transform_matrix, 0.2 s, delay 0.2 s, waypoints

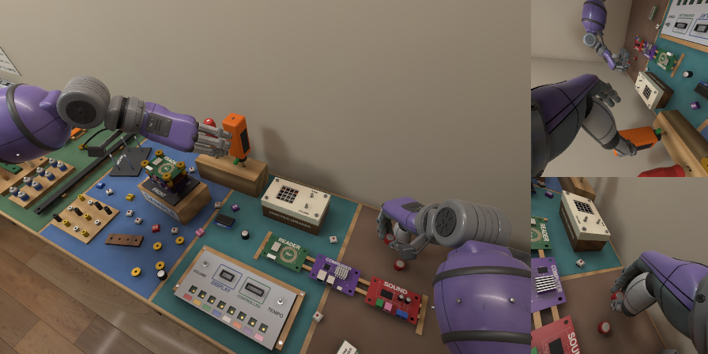R 573 -242 66, 1 0 -100, 77 64 0, 10, tips 15 33 124, 24 57 125, 6 60 125, -10 42 56. L 532 154 231, 71 -8 -70, 8 100 -3, 80, tips 15 1 124, 21 -94 125, 4 -94 126, -13 -95 122. Base. Camera 182 -198 630, 58 36 -74, 45 -89 -7
right matrix: -0.640 0.768 0.010 0.573 0.768 0.640 -0.005 -0.242 -0.010 0.005 -1.000 0.066; gripper: 0.010; thumb: 0.015 0.033 0.124; index: 0.024 0.057 0.125; middle: 0.006 0.060 0.125; ring: -0.010 0.042 0.056
left matrix: -0.700 0.081 0.710 0.532 0.038 0.996 -0.076 0.154 -0.713 -0.027 -0.701 0.231; gripper: 0.080; thumb: 0.015 0.001 0.124; index: 0.021 -0.094 0.125; middle: 0.004 -0.094 0.126; ring: -0.013 -0.095 0.122
base: 0.000 0.000 0.000

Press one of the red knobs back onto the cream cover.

right matrix: -0.771 0.636 0.002 0.575 0.636 0.771 0.000 -0.149 -0.001 0.001 -1.000 0.094; gripper: 0.000; thumb: 0.017 0.051 0.118; index: 0.022 0.049 0.122; middle: 0.006 0.053 0.121
left matrix: -0.696 0.085 0.713 0.533 0.035 0.996 -0.084 0.155 -0.717 -0.033 -0.696 0.231; gripper: 0.081; thumb: 0.015 0.000 0.125; index: 0.021 -0.095 0.126; middle: 0.004 -0.095 0.125
